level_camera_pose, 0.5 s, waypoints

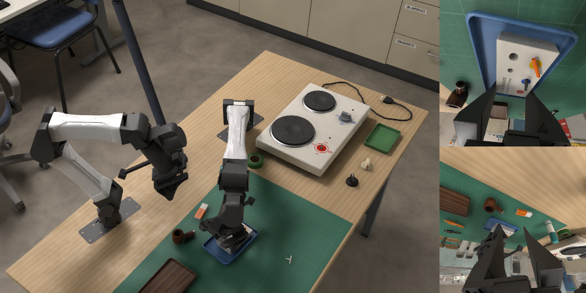R -165 1069 904, 42 91 -4, -8 8 99, 42. L 2 1192 810, -28 91 -31, 73 -1 -69, 56. Camera 1212, -1 70 71, 100 2 0
R459767476542591496492508599042 L501798453472591469573499431056

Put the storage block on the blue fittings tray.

R459767476542591496492509599042 L500798453472591470572500431071
